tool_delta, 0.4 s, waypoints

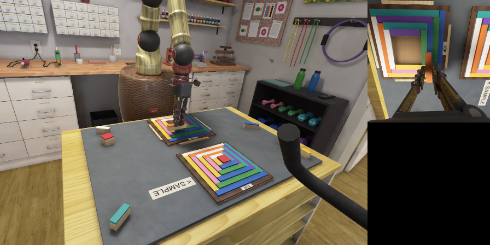R 5 368 771, 0 100 -2, 54 -1 -84, 18. Base. Camera 1322, 4 44 90, 100 -9 0

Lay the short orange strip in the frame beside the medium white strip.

R546405501501500505495 B500500500
